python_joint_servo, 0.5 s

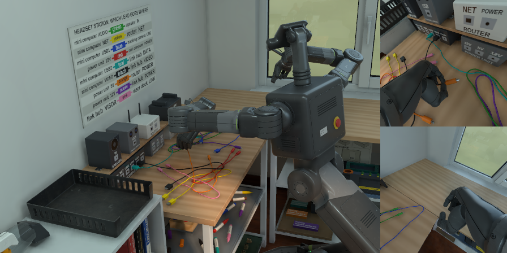R joints 135 81 -97 141 -108 102 -61, 398 -337 267, 35 21 -91, 52 -86 0, 6, tips 17 32 107, 18 62 108, 7 43 74, -10 40 66, -21 39 60. L joints 95 23 -99 93 -119 99 -20, 561 122 47, 27 -19 -94, -14 -98 16, 0, tips 16 -38 107, 19 -52 108, 7 -44 67, -10 -42 59, -21 -40 54. Torso joints 190. Base. Camera -742 1426 907, 64 -66 -38, -73 -68 -6
right.servo_j([2.360, 1.419, -1.699, 2.454, -1.886, 1.776, -1.063])
right.gripper.move(0.006)
right.move_thumb(0.017, 0.032, 0.107)
right.move_index(0.018, 0.062, 0.108)
right.move_middle(0.007, 0.043, 0.074)
right.move_ring(-0.010, 0.040, 0.066)
right.move_little(-0.021, 0.039, 0.060)
left.servo_j([1.661, 0.402, -1.730, 1.624, -2.081, 1.726, -0.349])
left.gripper.move(0.000)
left.move_thumb(0.016, -0.038, 0.107)
left.move_index(0.019, -0.052, 0.108)
left.move_middle(0.007, -0.044, 0.067)
left.move_ring(-0.010, -0.042, 0.059)
left.move_little(-0.021, -0.040, 0.054)
torso.move(0.190)
base.move(0.000, 0.000, 0.000)

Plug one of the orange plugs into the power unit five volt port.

right.gripper.move(0.007)
right.move_thumb(0.018, 0.031, 0.106)
left.servo_j([1.589, 0.265, -1.676, 1.246, -2.075, 1.685, -0.175])
left.move_thumb(0.018, -0.045, 0.103)
left.move_index(0.020, -0.045, 0.104)
left.move_middle(0.007, -0.044, 0.070)
left.move_ring(-0.010, -0.041, 0.062)
left.move_little(-0.021, -0.040, 0.056)
